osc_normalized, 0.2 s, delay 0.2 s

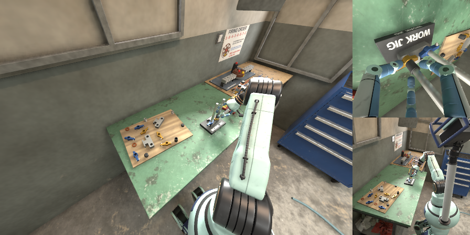R 330 -469 87, 34 47 -82, 54 61 58, 41, tips 0 -29 147, 25 14 147, -24 14 147. Base. Head -37 47. Camera 39 162 709, 55 -42 -73, -61 -80 0

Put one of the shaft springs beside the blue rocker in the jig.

[-0.028, -0.036, 0.317, 0.000, 0.000, 0.000, 0.44, 0.000, 0.000, 0.000, 0.000, 0.000, 0.000, 0.000, 0.000, 0.000, 0.000, 0.000, 0.000, 0.000, 0.000]
